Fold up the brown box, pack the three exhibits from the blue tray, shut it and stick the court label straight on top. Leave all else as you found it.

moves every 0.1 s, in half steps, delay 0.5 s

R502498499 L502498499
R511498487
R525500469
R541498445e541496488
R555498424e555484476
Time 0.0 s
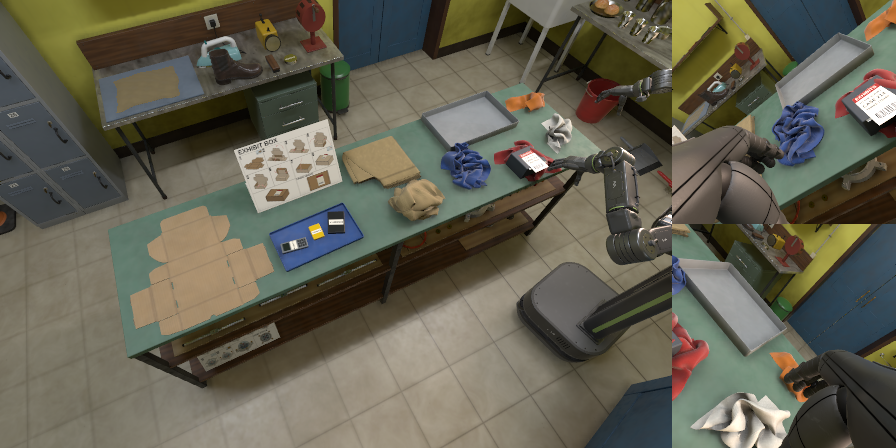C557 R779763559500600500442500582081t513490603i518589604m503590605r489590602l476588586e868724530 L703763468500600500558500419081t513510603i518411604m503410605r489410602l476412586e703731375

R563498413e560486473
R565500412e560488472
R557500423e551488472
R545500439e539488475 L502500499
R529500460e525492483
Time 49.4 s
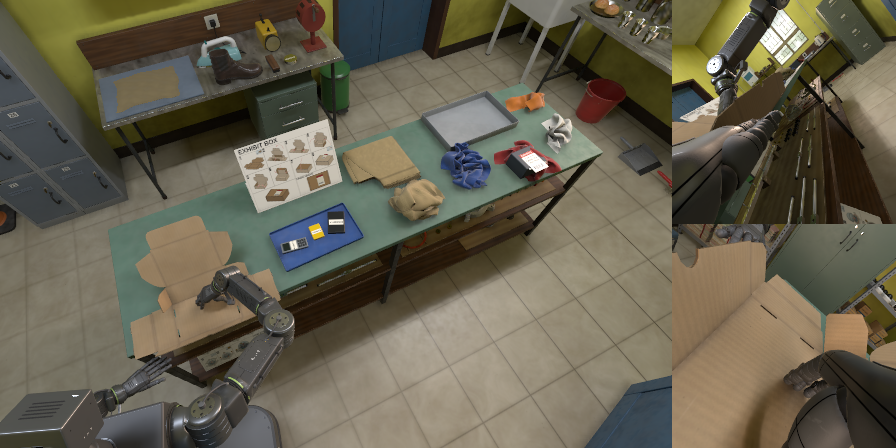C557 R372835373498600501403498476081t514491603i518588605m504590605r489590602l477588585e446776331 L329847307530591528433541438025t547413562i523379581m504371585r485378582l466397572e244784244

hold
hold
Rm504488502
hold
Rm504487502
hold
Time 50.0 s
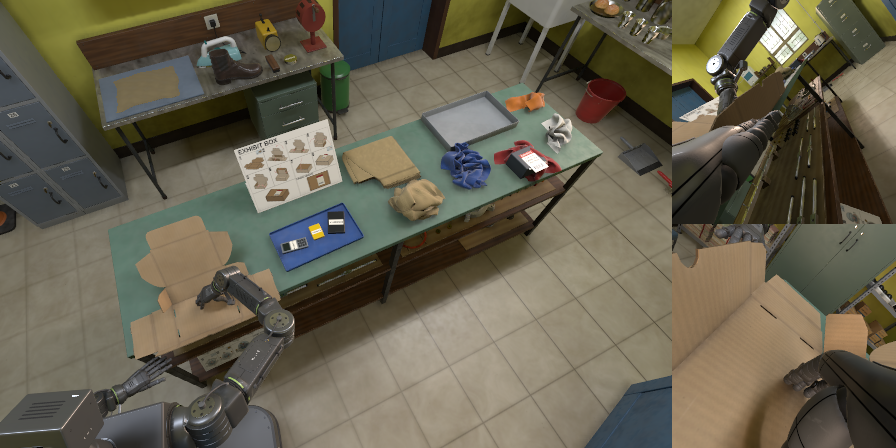C557 R372835373497600501403498476081t513492603i518588605m504590605r489590602l477588585e447777331 L329847307530591528433541438025t547413562i523379581m504371585r485378582l466397572e244784245

hold
hold
hold
hold
Rm503487503
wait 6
Rt498502501m504486503
hold
Rt499502501
hold
Rm504487502
hold
hold
Rt499503500
hold
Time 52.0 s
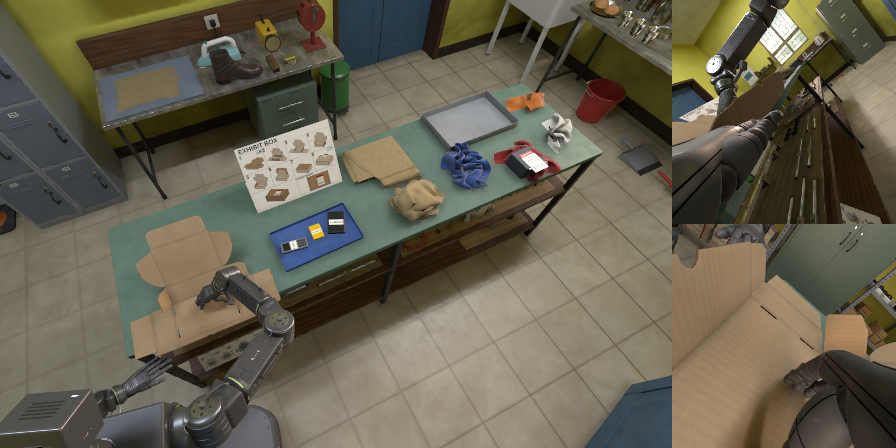C557 R372835373497600501403497476081t513491603i518588605m503589605r489590602l477588585e446777331 L329847307530591528433541438025t547413562i523379581m504371585r485378582l466397572e244784245

hold
Rt499503501
hold
hold
hold
hold
hold
hold
Rt499502500
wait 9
Rm504488503
hold
hold
hold
hold
hold
Rt500502501
hold
Rt500502500
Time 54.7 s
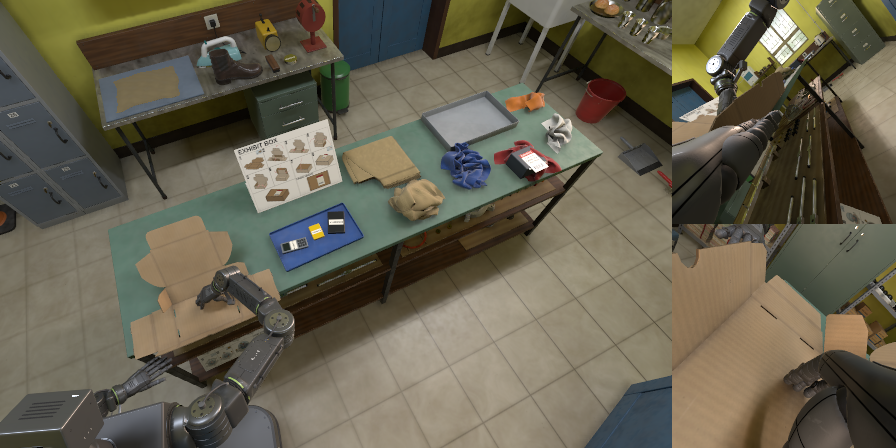C557 R372835373497600501403498476081t513492603i518588605m503590605r489590602l477588585e446777331 L329847307530591528433541438025t547413562i523379581m504371585r485378582l466397572e244784245

hold
hold
hold
hold
hold
Rm504487502
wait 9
Le504508491
Le507514478
Le511520469
Le514522466
Le516524465
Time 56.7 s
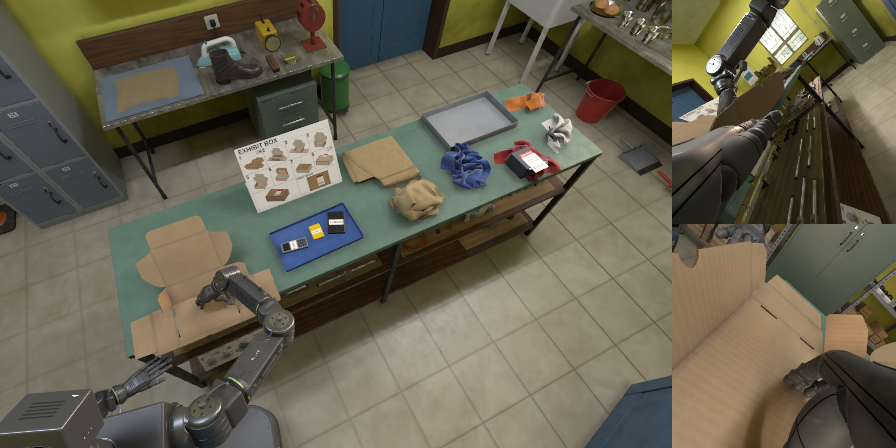C557 R372835373497600501403498476081t513492603i518588605m503590605r489590602l477588585e446777331 L329847307530591528433541438025t547413562i523379581m504371585r485378582l466397572e244784245

Le518524466
Le522526464
L493504508501502502500
Rm503487503 L481512519501506502500
L468506530499508503500
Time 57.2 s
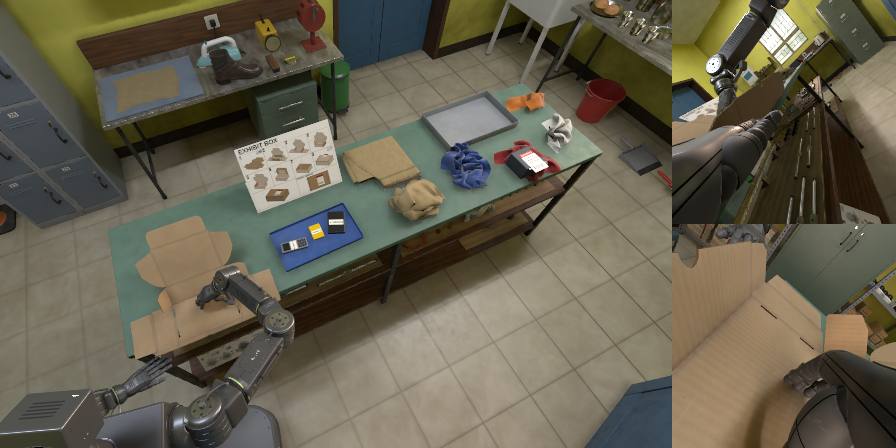C557 R372835373497600501403498476081t513492603i518588605m503590605r489590602l477588585e446777331 L329847307530591527433541438025t547413562i523379581m504371585r485378582l466397572e246787240

L460492536496508505500
Rm503487502 L461474543492508511500e468444564
L466460551488510515500e471440571
L474452558483514520500r499500500e480440583
L481448564480518526500e489442591
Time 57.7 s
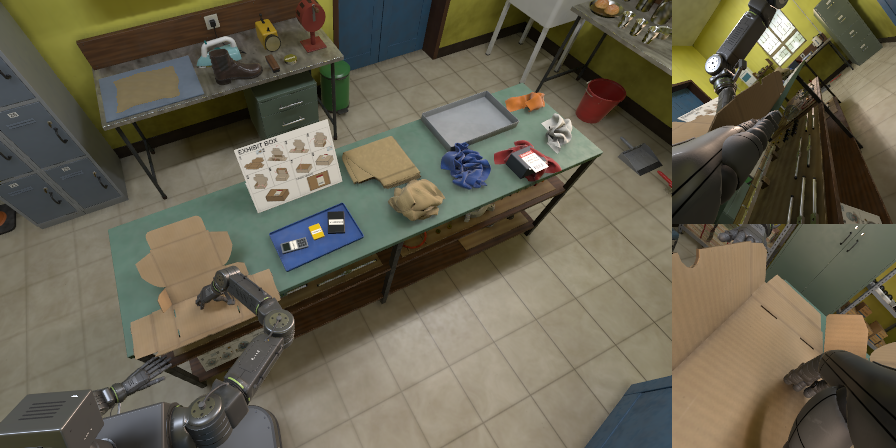C557 R372835373497600501403498476081t513492603i518588605m503590605r489590602l477588585e446777331 L327848309530591527432541439025t547413562i523379581m504371585r485378582l466397572e248790237

L492448567479524529500
L502448569479530533500
Rm503487503 L512452571481538532500r498499498
L521458572484546531500m499499499r499498497
L530466572488554529500
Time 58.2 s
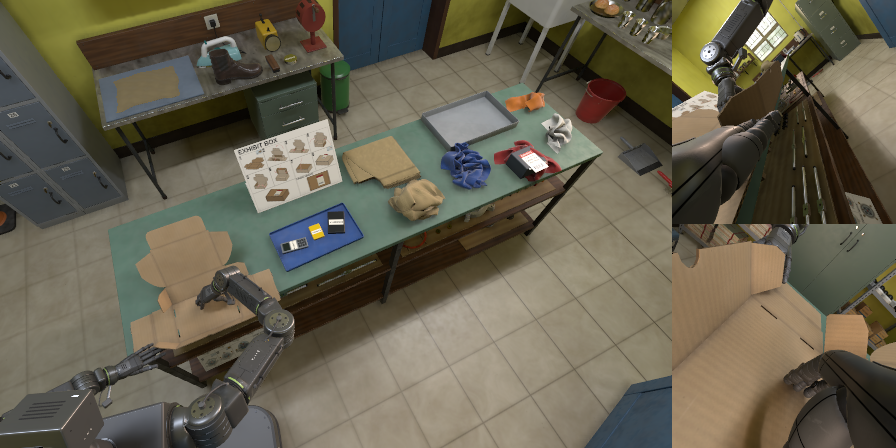C557 R372835373497600501403498476081t513491603i518588605m503590605r489590602l477588585e446777331 L320842319523596518423529443025t547413562i523379581m504371585r487378582l466397572e242778251

L539476572492564524500r500499498
L547484566496568522500m499499498
L558490556498570526500
Rt500502501 L562492538500560531500r500498497
L562494520504548538500m500498497
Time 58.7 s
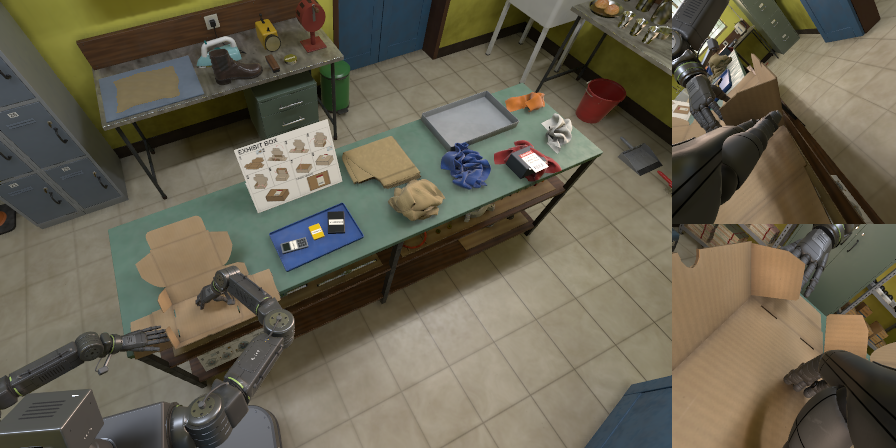C557 R372835373497600501403498476081t513492603i518588605m503590605r489590602l477588585e446777331 L320833333502600501407502463025t547413562i523379581m504371586r485379583l466397572e245770273

L546496506506532533500
L527498500504516521500m501497496
L497500499499496498500
L467502501497478477500
L443504486497456463500
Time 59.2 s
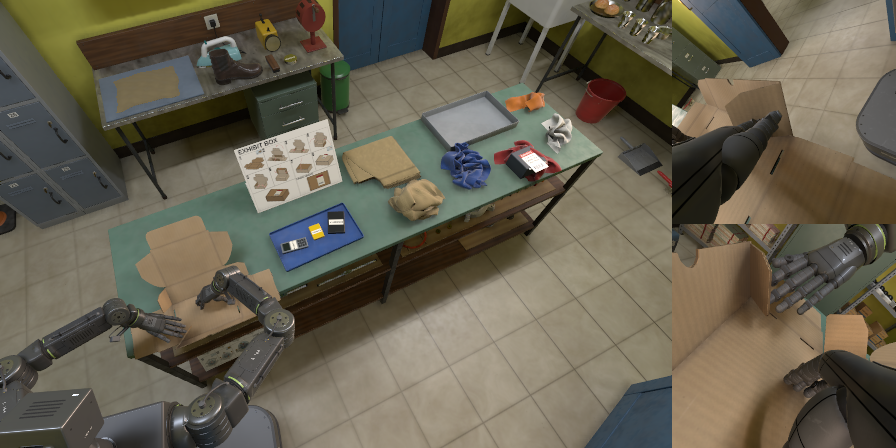C557 R372835373497600500403498476081t513491603i518588605m503590605r489590602l477588585e447776331 L330830345483598502402482511024t547413562i523379581m503373588r485380584l466397572e262769297

Rm504486502 L429508462500436462500
L433512436504420464500m500499498
L442518413505412470500m500500499
L460522406507416474500
L476524409510426477500m500500499
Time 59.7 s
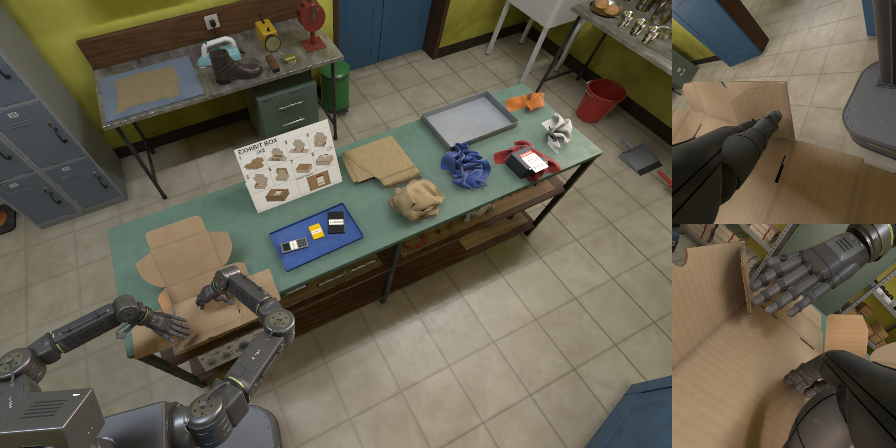C557 R372835373498600501403498476081t513492603i518588605m503590605r489590602l477588585e446776331 L331830346479598503403479513024t547413562i523379581m504372588r485380584l466397572e267767302

L486528417516434474500m500497496
L492532423522436468500
L494534427528440467500
L497536429534444469500e513558351
Rm503487503 L502538434535448473500e536568351
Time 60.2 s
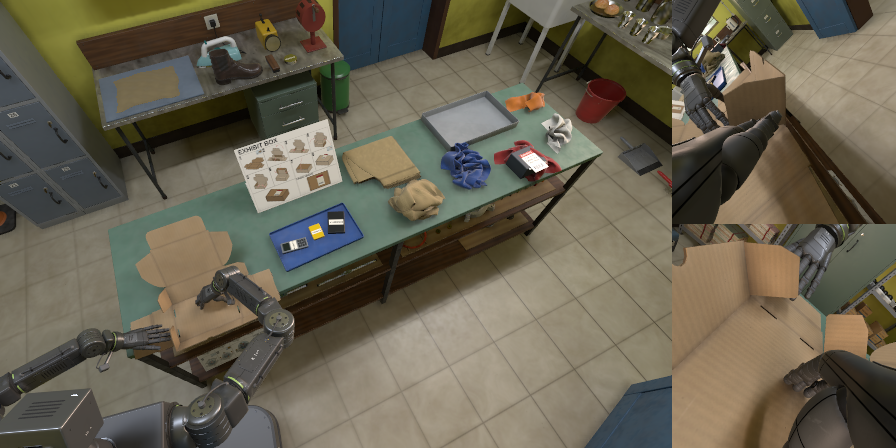C557 R372835373497600501403498476081t513491603i518588605m503589605r489590602l477588585e447777331 L319833331502600502410502456023t547413562i523379581m504375590r485380584l466397572e247771275

L506544438537446476500e560578345
L507548440539444480500e597590331
L506550445539442484500
Rm503487502 L500554453535442489500e669584330
L497562463529446494500e662566374
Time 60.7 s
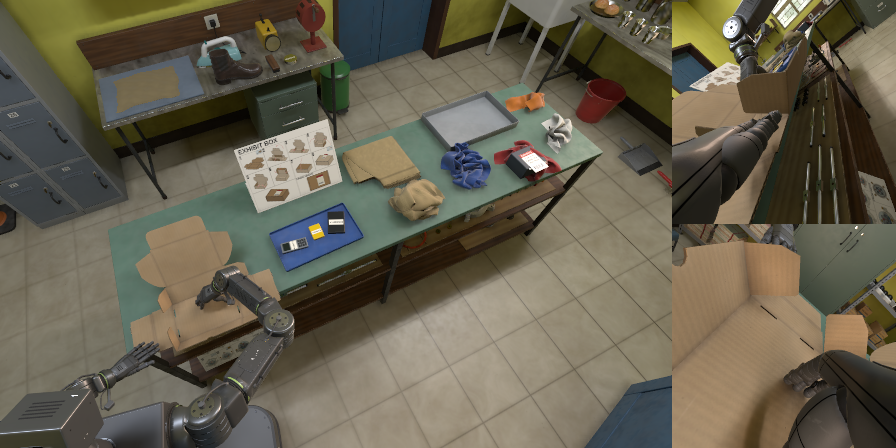C557 R372835373497600501403498476081t513491603i518588605m503589605r489590602l477588585e446777331 L318840316518595525442531424023t547413562i523379581m504374589r485380584l467397572e242779245

L498570479526452498500e627554437
Rt501502500m504488502 L504560491522464500500e581544483
L506536499e544528502
L505516502507490501500
hold
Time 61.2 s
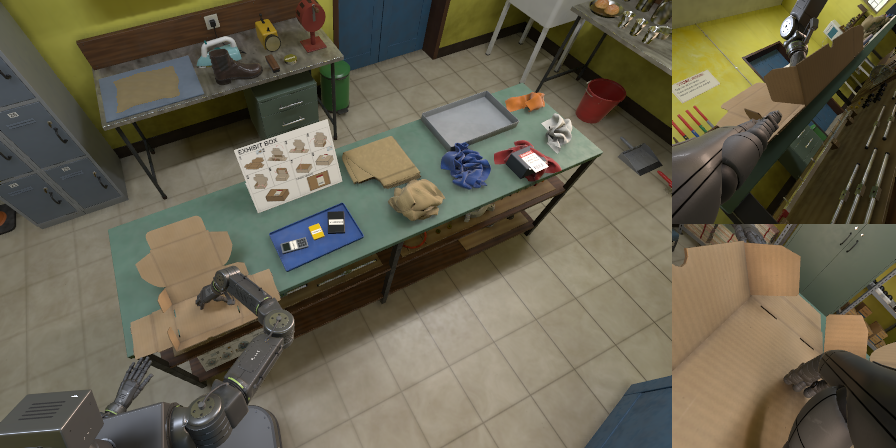C557 R372835373497600501403497476081t513492603i518588605m503589605r489590602l477588585e446777331 L319848307517582554477557421023t547413562i523379581m504374589r485380584l466397572e263797211

hold
Rm504487503 L500500500500500500500
hold
hold
hold
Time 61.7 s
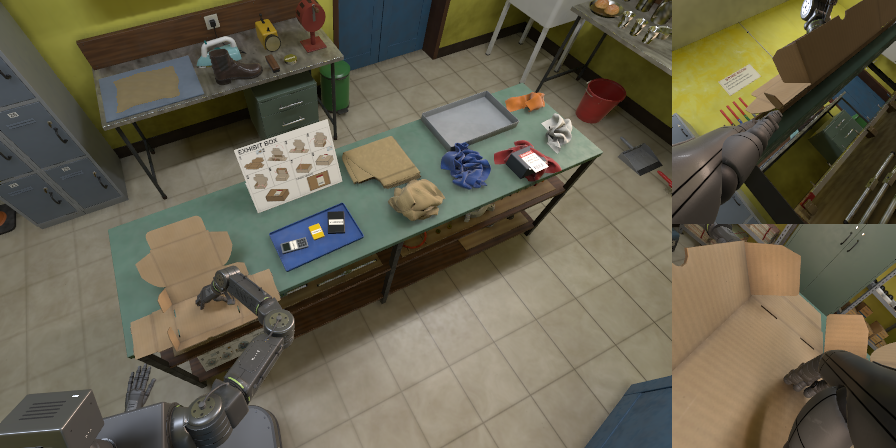C557 R372835373498600501403498476081t513492603i518588605m503590605r489590602l477588585e446777331 L319858304504574568496568426023t547413562i523379581m504374589r485380584l466397572e279805203

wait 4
L500510504
L497520511503498501500
L490520525
L484512540
L483504545
L484498542
L488486529497500499500
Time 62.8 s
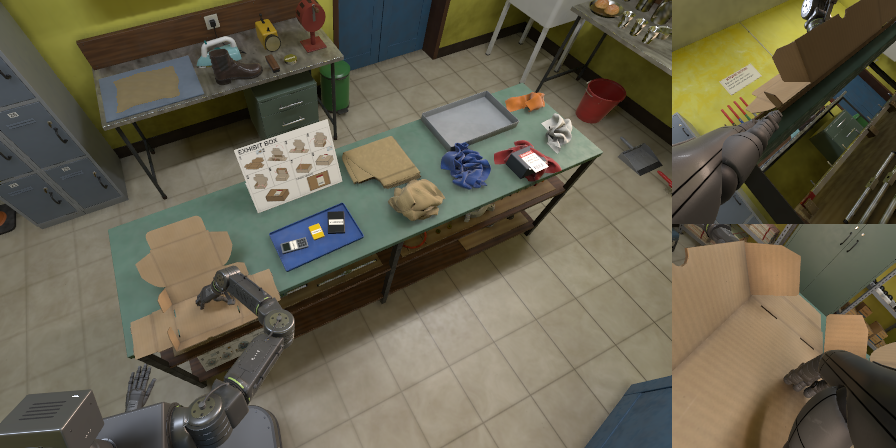C557 R372835373497600501403498476081t513492603i518588605m503590605r489590602l477588585e446777331 L319859305503574568496568427023t547413562i523379581m504374589r485380584l466397572e280805204

L491472514496504500500
L488450504489512501500
Rm503486502 L483426502483524502500e458464479
L481408507479536502500e380432528
L484400513473546505500r500499498e315394591
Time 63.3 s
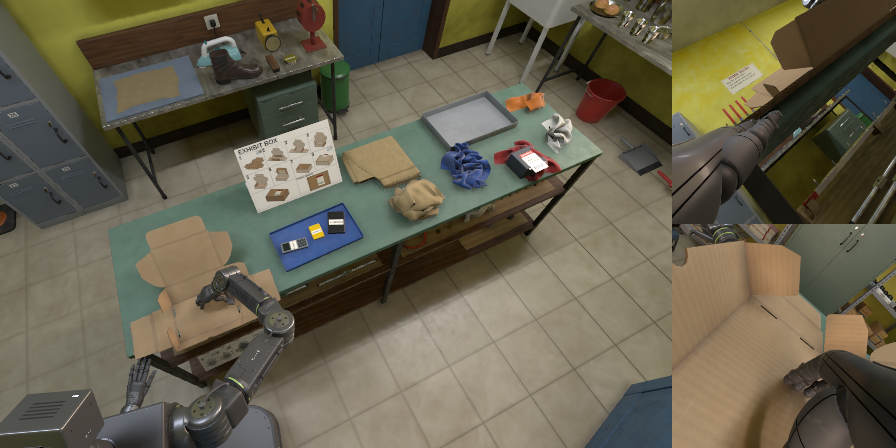C557 R372835373497600501403498476081t513492603i518588605m503590605r489590602l477588585e446777331 L316861312503573569497569427023t547413562i523379581m504374589r485380584l466397572e280809209

L484402517469554509500r500500499
Rt502502500 L481406521463556515500i499499499
Rm504487502 L483412524464554517500r500500499
Rt501502501 L488418529468548516500i500499498r500497496e425372608
L495420534472544516500e458402589
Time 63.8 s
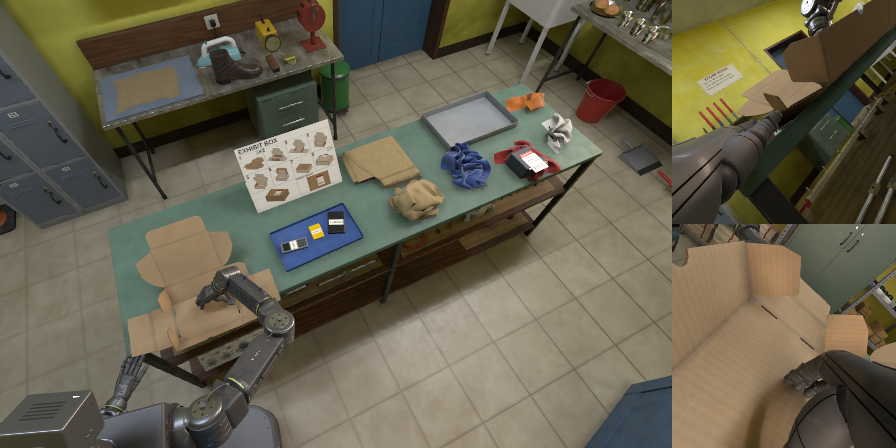C557 R372835373497600501403498476081t512492603i518588605m503590605r489590602l477588585e446777331 L312847314511580559485560422023t547413562i523380582m504374589r485380584l466397572e272803208

L509420543475542517500
Rm503488503 L526420550475542517500
L544426554476542519500
L557434554479540520500
Rt500502500 L568444553480534522500
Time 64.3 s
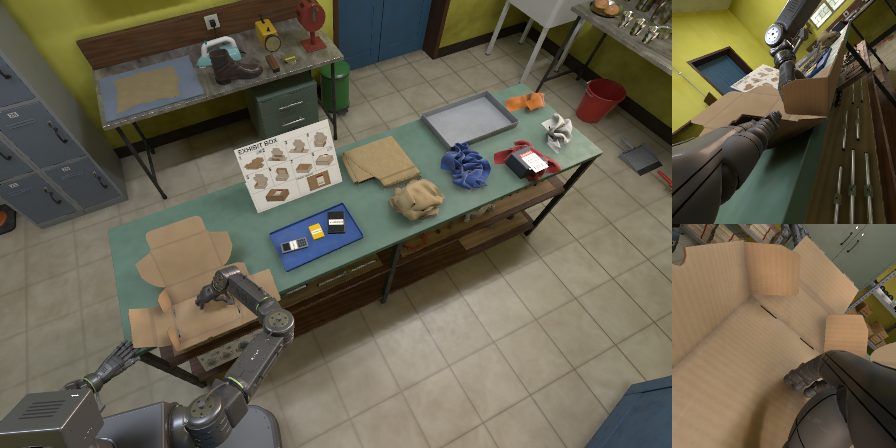C557 R371835373497600501403498475081t514491603i518588605m504589605r489590602l477588585e446777331 L310829319520593532449537423022t547413562i522382584m504374589r486382587l466397571e240774236

L568456548481526521500i500498499m500497495
Rm503488503 L559470537485518519500i500499500m500496494
L540482525491512514500i500501501
L512492505496504506500i500501501m501495493
L481500489502498499500
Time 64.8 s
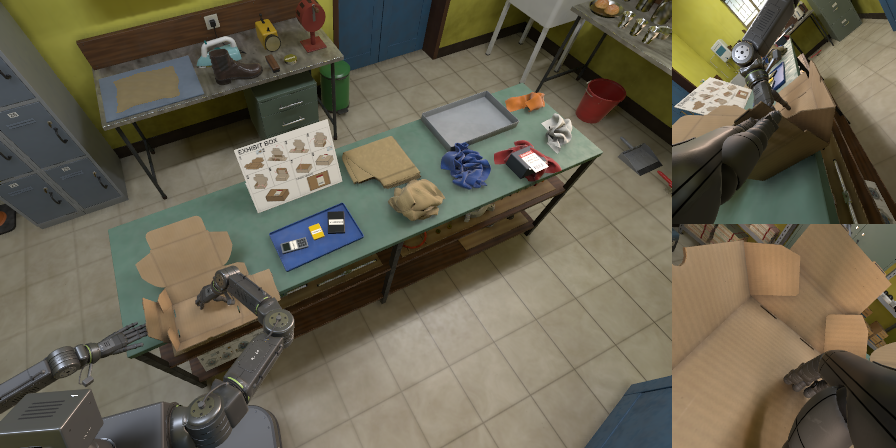C557 R372835373497600501403498476081t513492603i518588605m504589605r489590602l477588585e446776331 L317814329512599511424516437023t547413562i522380581m503375590r486381586l466397571e238764258

L448512473504494495500m501496493
Rm502488502 L425522464507494492500m501497493e462488409
L413534462507494492500m500497494e464484399
L413536466505496493500m500500497
L416526472501496497500m500499497
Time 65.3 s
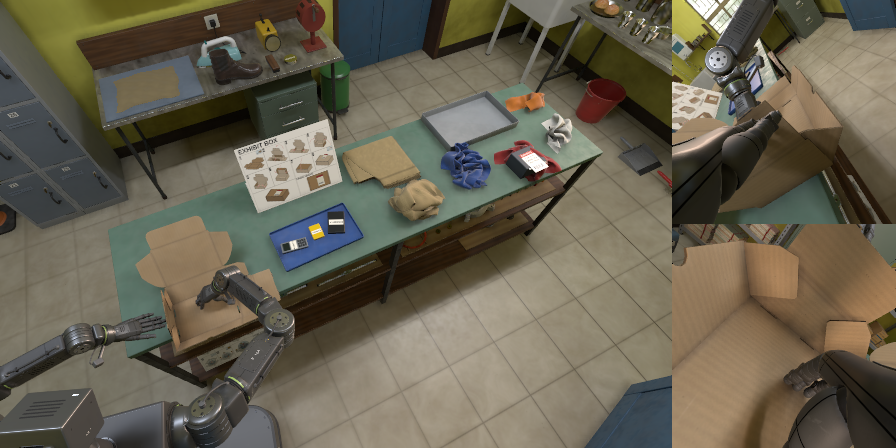C557 R372835373497600501403498476081t513492603i518588605m504590605r489590602l477588585e446776331 L325809334502600502416503445024t547413562i522379581m503373588r486381586l466397571e245764277

L421512478498498501500m500499499
L427500481496500505500m500498500
L440490488495500507500
L461476498494502510500m499501503
L482462509489504514500m499503504
